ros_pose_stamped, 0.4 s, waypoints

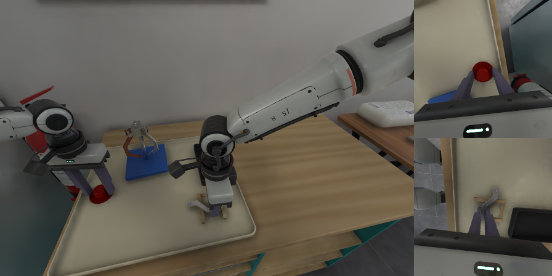R 395 -59 21, 0 0 -100, 100 2 0, 10. L 492 277 26, 0 1 -100, 4 100 1, 56. Base. Camera 155 -10 471, 77 -9 -63, -12 -99 0
right_pose: {position: {x: 0.3946, y: -0.0586, z: 0.0207}, orientation: {x: 0.702, y: 0.713, z: 0.000, w: 0.002}}
right_gripper: {position: 0.0103}
left_pose: {position: {x: 0.4918, y: 0.2775, z: 0.0265}, orientation: {x: -0.018, y: -1.000, z: -0.005, w: 0.001}}
left_gripper: {position: 0.0556}
base: {forward: 0.0000, left: 0.0000, turn_left: 0.000}

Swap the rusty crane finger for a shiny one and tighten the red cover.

right_pose: {position: {x: 0.3887, y: -0.0514, z: 0.0731}, orientation: {x: 0.698, y: 0.709, z: 0.068, w: -0.078}}
right_gripper: {position: 0.0003}
left_pose: {position: {x: 0.4791, y: 0.2506, z: 0.0885}, orientation: {x: -0.175, y: -0.984, z: 0.038, w: -0.015}}
base: {forward: 0.0000, left: -0.0001, turn_left: 0.000}
